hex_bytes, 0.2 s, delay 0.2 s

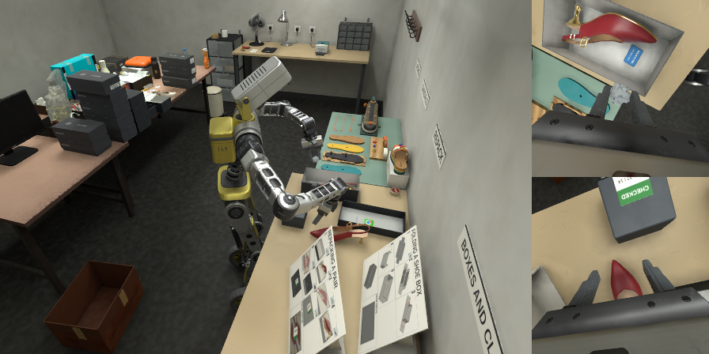R 226 1032 1091, -33 93 13, 36 0 93, 75. L 261 971 1493, 25 96 -10, -96 26 10, 35. Base. Camera 1141, -1 59 81, 100 1 0

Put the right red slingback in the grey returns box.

8008008008008008005078097F8805800800800B5180080086D
